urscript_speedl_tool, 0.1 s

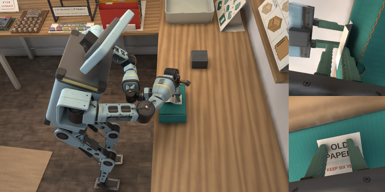R 117 1413 1222, 21 98 -2, -6 0 -100, 35. L 28 1401 1227, 100 -1 -7, 1 100 1, 16. Base. Camera 2265, -5 75 66, 100 7 0

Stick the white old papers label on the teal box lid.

speedl(in_tool([0.000, 0.000, 0.000, 0.00, 0.00, 0.00]), a=5) # right
rq_move(172) # right
speedl(in_tool([0.001, -0.004, -0.007, 0.00, 0.00, 0.00]), a=5) # left
rq_move(218) # left
set_base([0.000, 0.000, 0.00])
